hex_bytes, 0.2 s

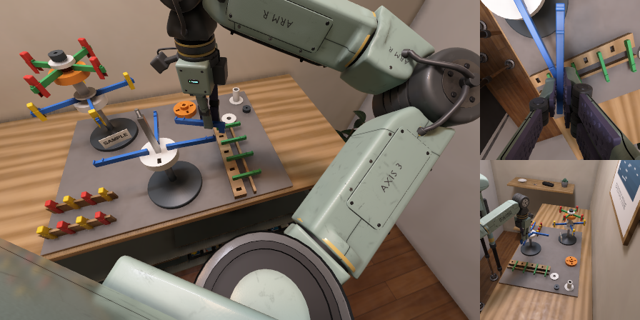R -70 305 338, 0 100 1, 13 -1 99, 7. Base. Camera 538, 0 81 59, 100 0 0

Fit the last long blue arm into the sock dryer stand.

8B27177C980B7FD3A3FFC800800800
